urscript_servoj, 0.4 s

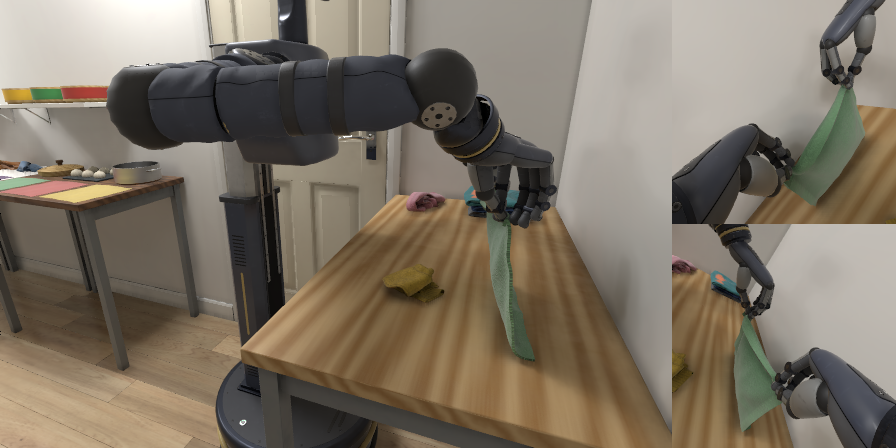R joints 61 77 -60 92 124 -55 -54, 538 -359 1018, 16 22 -96, 55 79 28, 0, tips 19 50 120, 27 54 125, 4 57 125, -13 50 122, -28 53 109. L joints 76 4 -82 102 27 -84 72, 516 -152 1017, 26 -10 -96, -89 36 -28, 0, tips 15 -46 122, 23 -56 125, 4 -56 125, -12 -51 121, -28 -53 109. Torso joints 699. Base. Camera 513 -878 1172, -36 87 -32, 93 38 -2
servoj([1.0695, 1.3454, -1.0409, 1.6040, 2.1678, -0.9612, -0.9475]) # right
rq_move(255) # right
set_thumb([0.019, 0.050, 0.120]) # right
set_index([0.027, 0.054, 0.125]) # right
set_middle([0.004, 0.057, 0.125]) # right
set_ring([-0.013, 0.050, 0.122]) # right
set_little([-0.028, 0.053, 0.109]) # right
servoj([1.3322, 0.0649, -1.4227, 1.7812, 0.4694, -1.4589, 1.2610]) # left
rq_move(255) # left
set_thumb([0.015, -0.046, 0.122]) # left
set_index([0.023, -0.056, 0.125]) # left
set_middle([0.004, -0.056, 0.125]) # left
set_ring([-0.012, -0.051, 0.121]) # left
set_little([-0.028, -0.053, 0.109]) # left
set_torso([0.699])
set_base([0.000, 0.000, 0.0000])

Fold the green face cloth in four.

servoj([1.1172, 1.3726, -1.0275, 1.7764, 2.0851, -0.8426, -0.7164]) # right
set_thumb([0.019, 0.070, 0.109]) # right
set_index([0.020, 0.037, 0.117]) # right
set_middle([0.005, 0.049, 0.121]) # right
set_ring([-0.013, 0.051, 0.122]) # right
servoj([1.3913, 0.2215, -1.3774, 1.9377, 0.5162, -1.4426, 1.2354]) # left
set_thumb([0.019, -0.071, 0.108]) # left
set_index([0.020, -0.039, 0.118]) # left
set_middle([0.005, -0.046, 0.120]) # left
set_torso([0.698])
set_base([0.000, 0.000, 0.0003])
